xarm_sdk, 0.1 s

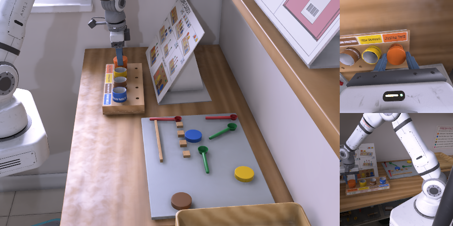R 519 267 899, 5 -2 -100, 34 94 0, 52. Camera 65 -1147 1626, 35 76 -55, 91 -42 1
arm.set_servo_cartesian([519.3, 266.6, 899.0, 179.8, 3.1, 160.1])
arm.set_gripper_position(399)

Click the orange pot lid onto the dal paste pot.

arm.set_servo_cartesian([518.8, 266.1, 890.9, 179.7, 0.2, 160.1])
arm.set_gripper_position(326)
